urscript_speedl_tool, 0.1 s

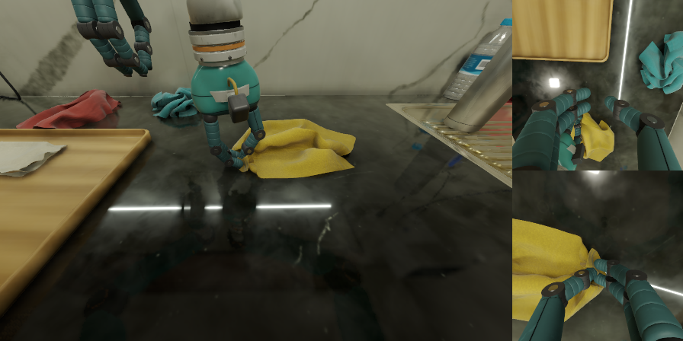R -32 185 242, 6 100 3, -94 7 -35, 0, tips 0 -8 146, 12 3 146, -12 1 146. L -181 51 306, 1 100 1, 1 -1 100, 20, tips 0 19 145, 12 -18 146, -12 -18 146. Base. Head 0 42. Camera 1052, 0 67 74, 100 0 0

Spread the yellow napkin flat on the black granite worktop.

speedl(in_tool([0.001, 0.018, 0.000, 0.00, 0.00, 0.00]), a=5) # right
rq_move(218) # right
set_thumb([0.000, -0.109, 0.023]) # right
set_index([0.000, 0.103, 0.013]) # right
set_middle([0.000, 0.099, 0.014]) # right
speedl(in_tool([0.000, 0.000, 0.000, 0.00, 0.00, 0.00]), a=5) # left
rq_move(215) # left
set_thumb([0.000, 0.000, 0.000]) # left
set_index([0.000, 0.000, 0.000]) # left
set_middle([0.000, 0.000, 0.000]) # left
set_base([0.000, 0.000, 0.00])
set_head([0.00, 0.00])
